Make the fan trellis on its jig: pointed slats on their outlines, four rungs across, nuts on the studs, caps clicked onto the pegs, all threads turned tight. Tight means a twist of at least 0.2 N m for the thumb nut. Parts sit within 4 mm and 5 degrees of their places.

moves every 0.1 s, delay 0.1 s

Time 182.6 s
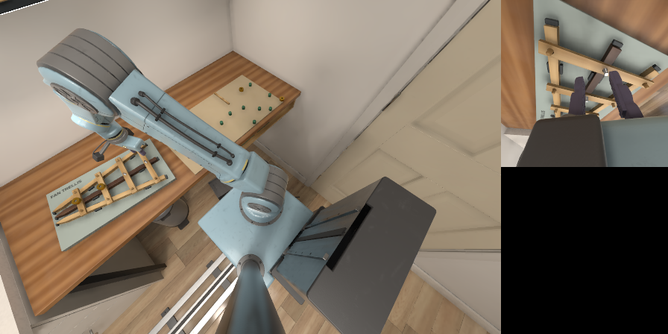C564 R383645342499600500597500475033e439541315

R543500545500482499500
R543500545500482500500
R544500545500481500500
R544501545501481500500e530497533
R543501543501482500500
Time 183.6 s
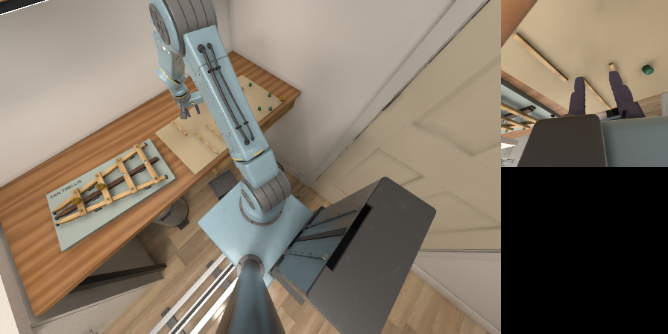C564 R431646392500600500589500545033e470537349

R543501544500481500500
R543501544500481500500
R543501544500482500500
R543500544501482500500
R543500544501481500500
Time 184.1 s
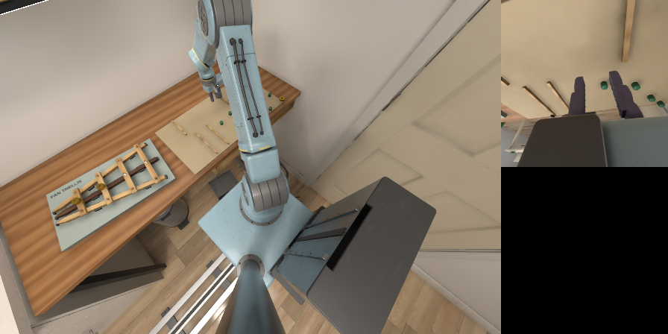C564 R455646417500600500568500573033e487543363

R543501544500481500500
R541501543500481500500
R537504539500482500500
R531508533500483500500
R522513523501485500500
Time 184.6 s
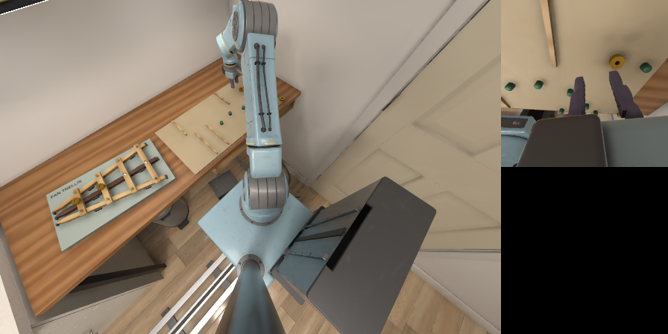C564 R477647441500600500538500592033e502554375

R512515512501489500500
R504511504500494500500
R501507501500498500500
R500501500
hold
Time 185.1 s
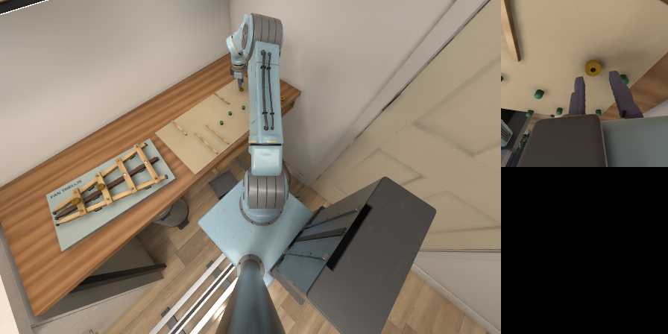C564 R484653447500600500522500598033e507562379

hold
hold
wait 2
R499502500500503500500
R499504500500506500500
R499505500500509500500
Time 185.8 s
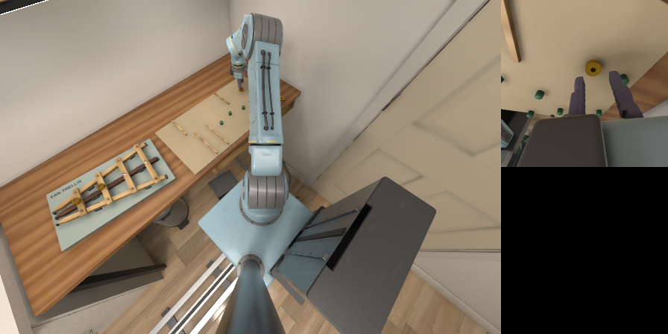C564 R484653447500600500524500597033e506562379

R499505500500511500500
R499505500500510500500
R499506500500507500500
R499513500
R500519501500501500500
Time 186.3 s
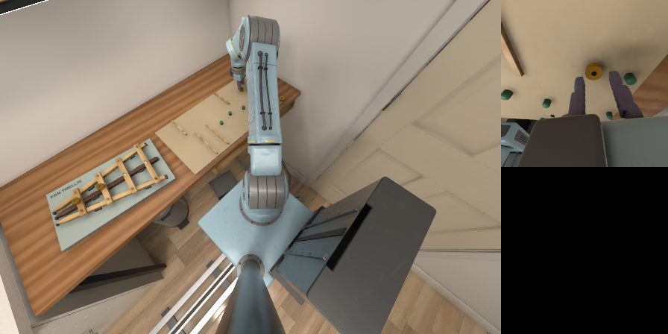C564 R483656447500600500540500592033e505563380

R501514502
hold
hold
R500500501500500500467
hold
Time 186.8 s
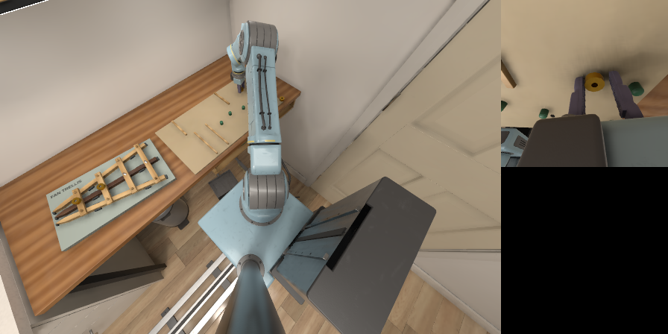C564 R484661448500600500540500591033e504566382

R500500500
hold
hold
hold
R500490500
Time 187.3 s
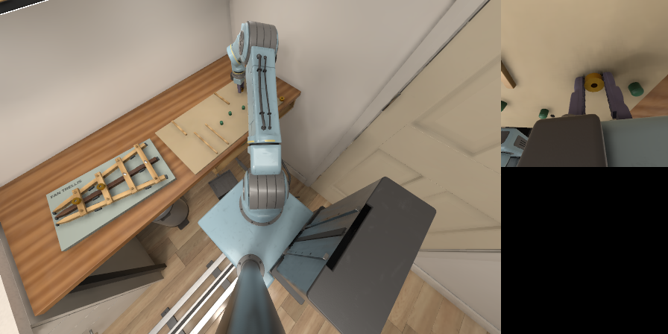C564 R484661448500600500541500591025e504567382

R500480500500499500500
R499470498500496500500
R495465494500493500500e505479489
R482468479500487500500e501472484
R469479463500481500500
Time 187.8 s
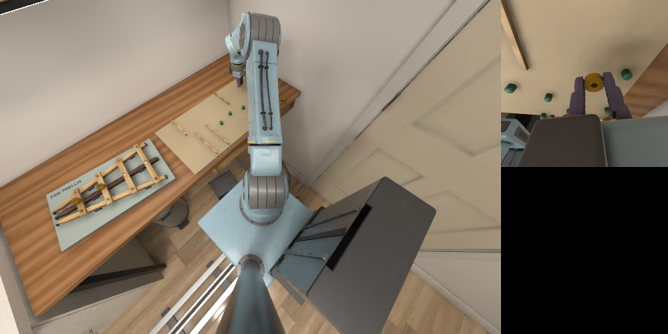C564 R483649447500600501535500594025e506559378

R460491455500477500500
R458498452499476500500
R459501452499476500500
R458501452500476500500
R458501452500476500500
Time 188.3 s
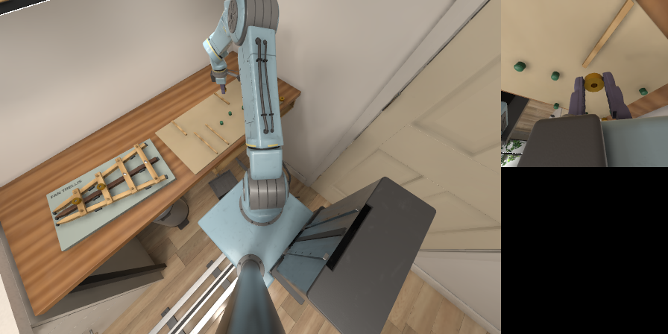C564 R462644423500600500493500600025e499545367

R458501452499476500500
R458501451500476500500
R458501451500476500500
R458500452500476500500
R458501453500476500500
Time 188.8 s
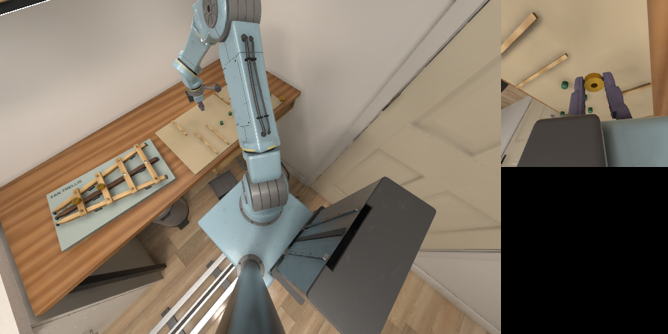C564 R439645396500600500449500586025e488539359

R458501452499477500500
R458501451499476500500
R458501452500476501500e476503491
R458501451500476501500
R458501451500476500500
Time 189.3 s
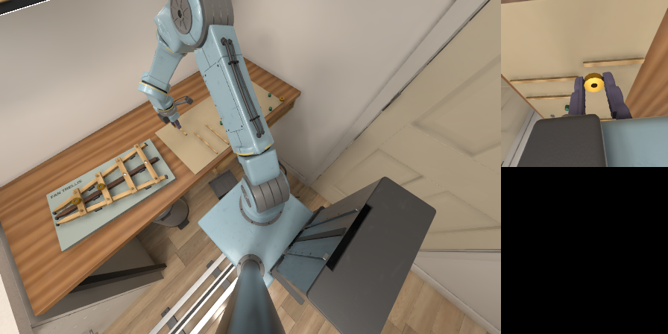C564 R416645369500600500416500554025e474538353

R458501452500476500500
R457501451500476500500
R458501452500476500500
R459500453500476500500
R460500455500476501500
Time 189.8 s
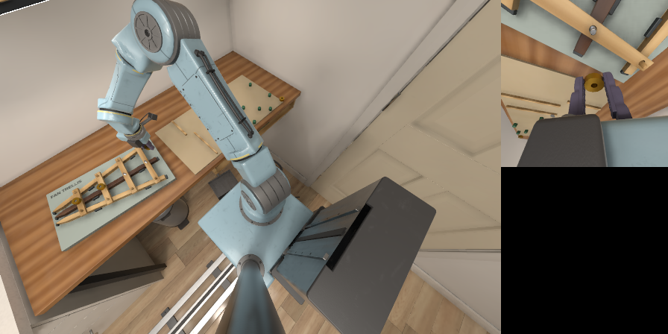C564 R393646342500600500401500511025e457543345

R465501460500477501500
R471501465500479500500
R479500475500484500500
R485500484499490500500
R493500492499495500500
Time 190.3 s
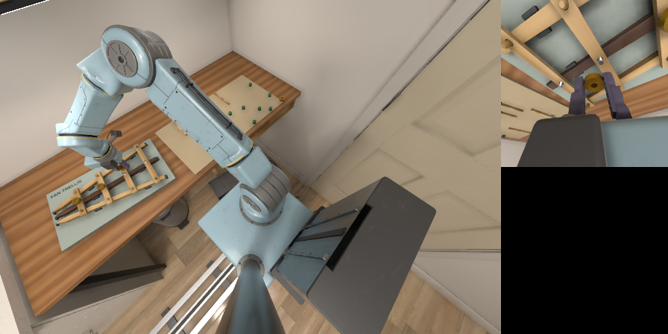C564 R376646322500600500404500471025e442550338

R498500498
hold
hold
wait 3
R500501500
R500504500
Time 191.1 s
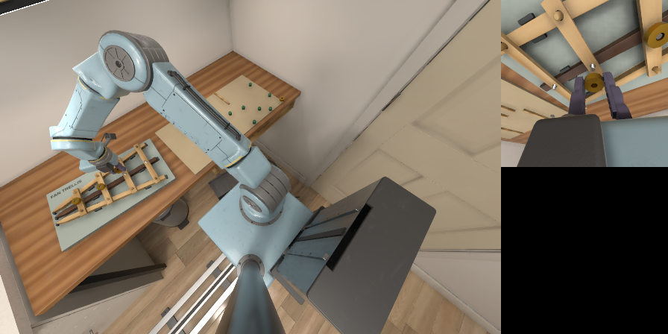C564 R374646320500600499406500467025e441551337

R500505500
R500505499
R500506499
R499506500501500501500
R499506500
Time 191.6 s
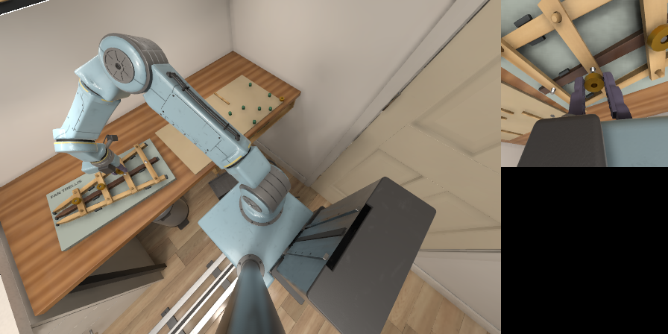C564 R373649319500600500406500467025e440553337

R500505499500500500500
R501505500
R500506501
R500506501
R500505500
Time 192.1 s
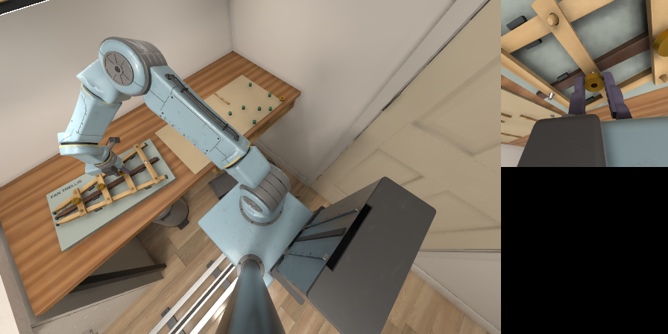C564 R373652319499600500406499467025e439554337

R500502500
hold
hold
R500501498500521500500e499499497
R500501495500543500500
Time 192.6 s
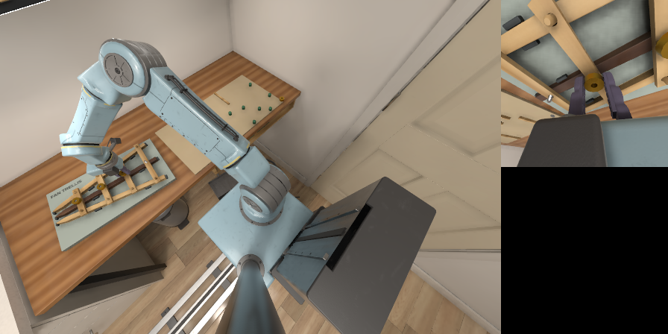C564 R373653319499600500404499471025e438555337

R499501494500552500500e495489477
R498501494500552500500e494489474
R497501495500554500500
R496501495500556500500
R495501496500556501500
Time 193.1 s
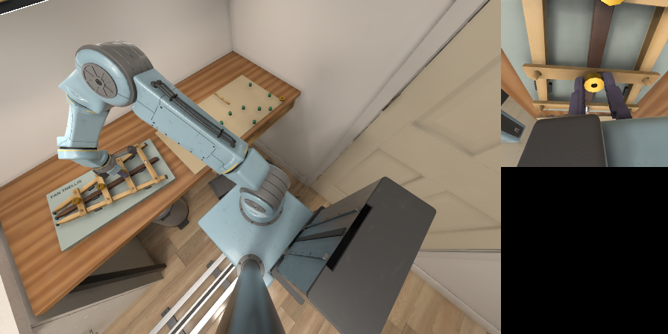C564 R372653316500600500424500565025e436550327

R494501497499557501500
R494501498499558500500
R493501500500559500500
R494501501500559500500
R494500502499559500500
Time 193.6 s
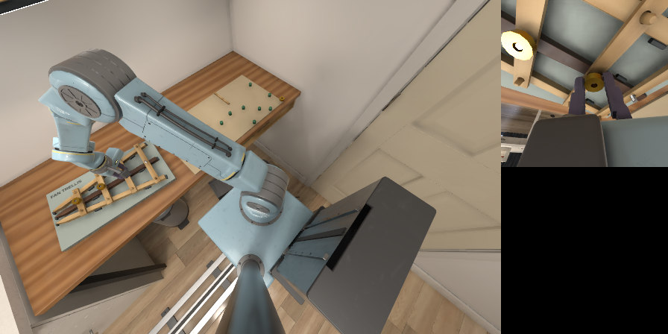C564 R369653316499600500523500597025e432549316

R495500503499559500500
R496500504499558500500
R497500505499558501500
R498500506499558501500
R499500506499558501500
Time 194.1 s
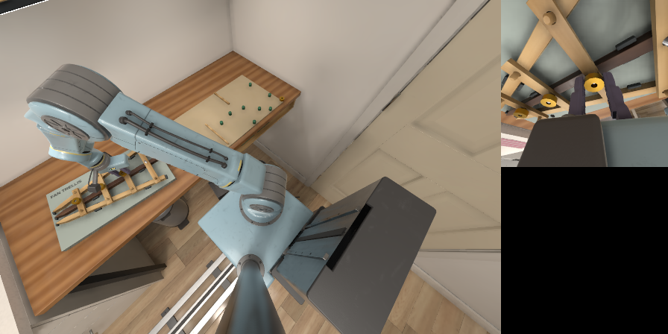C564 R367653318500600500598500522025e429549306

R501500506500558501500
R502500505500558500500
R503500504499558501500
R504500503499558501500e498501484
R505500502500558500500e497503483
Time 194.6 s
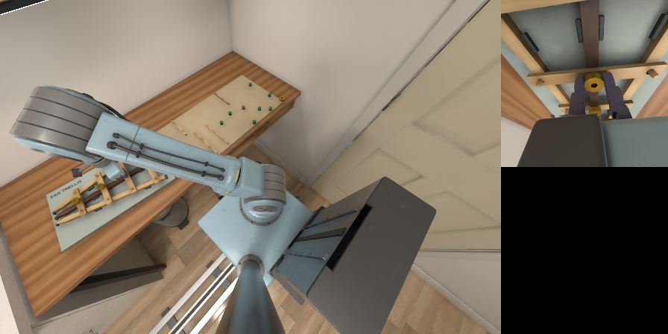C564 R369653321499600500563500422025e427551295

R505500501500556500500e497504480
R505500499499553501500
R503500499499536501500
R501500499500514500500
hold
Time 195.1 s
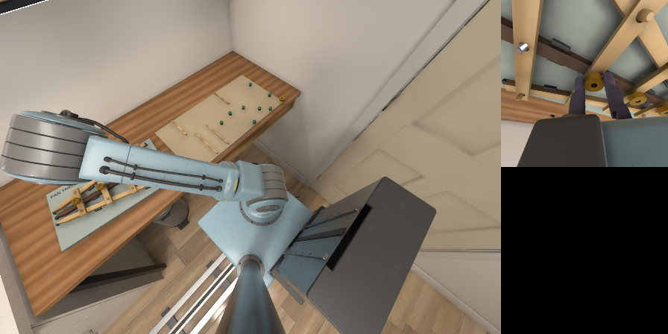C564 R371653322499600500482500402025e425552286

hold
R499500500500499500510
R499500500500499500506
hold
hold
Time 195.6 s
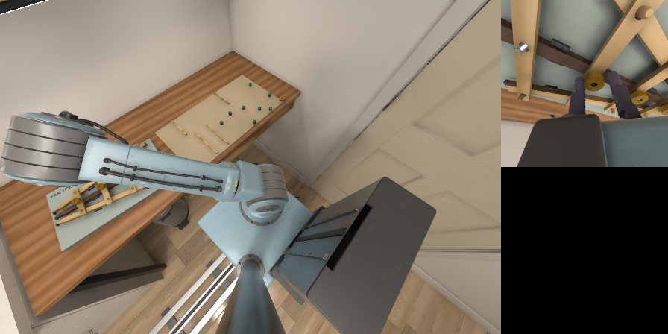C564 R371653322499600500481500402031e425553285

hold
R500500501500497500500
R499500502500488500500
R497500502500471500500
R495500501500456500500
R493500499500447500500
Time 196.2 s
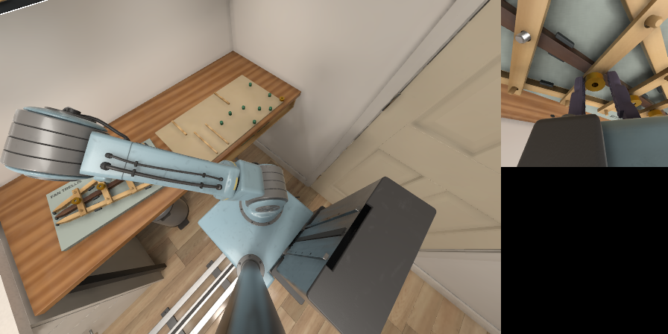C564 R370653322499600500504500400031e426552289

R493500498500444500500
R494500496501443500500
R495500494501443500500
R496500493500442500500
R498500493500443500500
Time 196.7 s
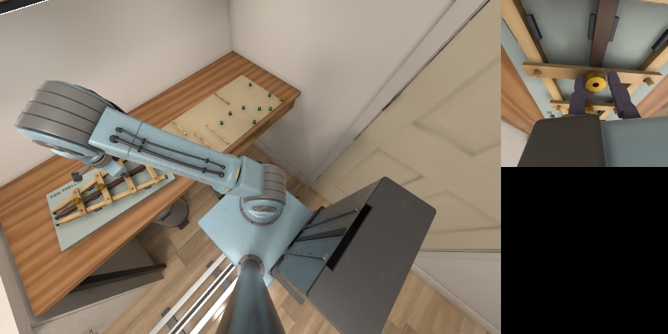C564 R367653321499600500589501455031e427551299

R500500492501442500500
R501500492501442500500
R503500493501443499500
R505500494501442499500
R506500494500442500500
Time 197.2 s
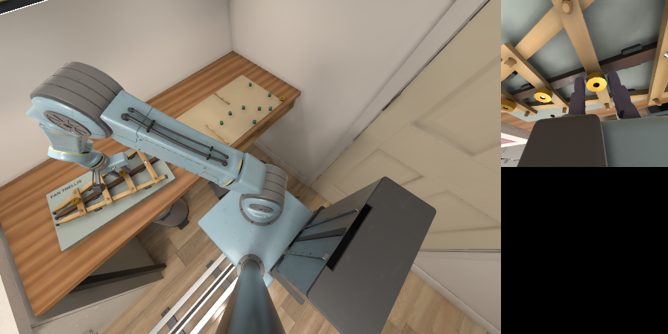C564 R367653317499600500581500559031e430549308

R507500496500443500500
R508501498500443500500
R508501499500442500500
R508500502501442500500e507502523
R507500503501443500500
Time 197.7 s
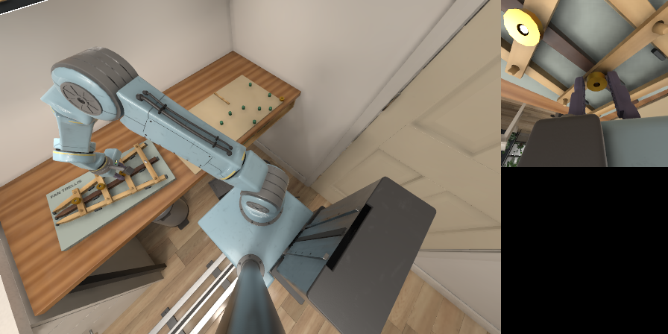C564 R371653315499600500483500599031e433549318

R506500504500444500500
R505501505500445500500
R504500506500446500500
R503500507500447500500
R502500507500448500500
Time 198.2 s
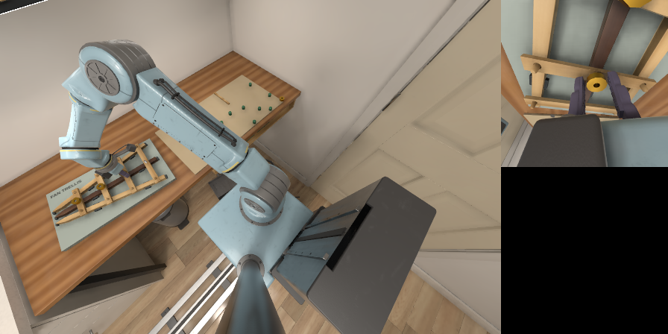C564 R374653317499600500406499533031e437551330

R500500506500452500500
R498500504500469500500
R498501501500489500469
R498500499
hold
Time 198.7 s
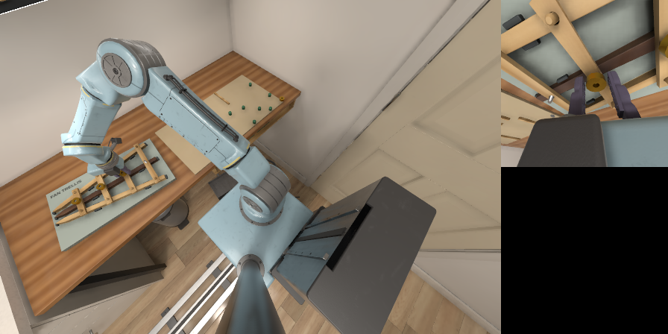C564 R374653320499600500406499466031e438554336

hold
R500500500500503500500
R500500498500520500500
R500500496500539500500
R499500495500549500500
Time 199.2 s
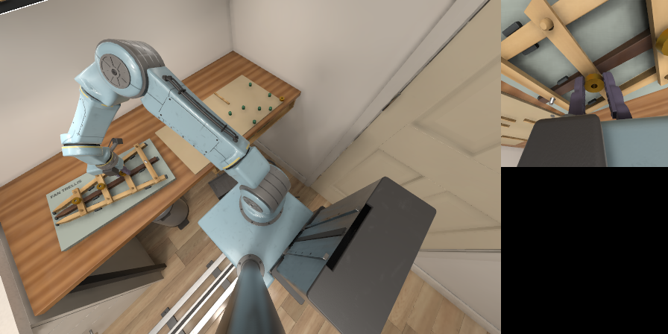C564 R373653319499600500402499479025e438553335

R499500495500552500500
R497500495500553500500
R496500495499554500500
R495500496499556500500
R495500497500558500500e494498483
